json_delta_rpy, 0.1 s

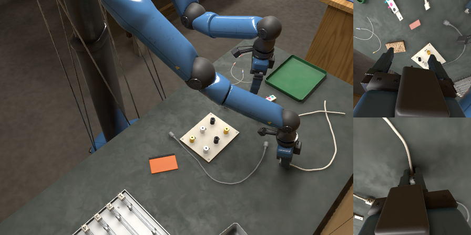R 684 -288 19, 26 -6 -97, -25 -97 -1, 18. L 526 -78 205, 0 0 -100, 0 -100 0, 94. Base. Camera 383 -896 969, -11 61 -78, 98 18 0

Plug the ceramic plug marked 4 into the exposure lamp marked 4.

{"right": {"position": {"x": -0.4, "y": -0.1, "z": 3.2}, "grip": 0.00}}
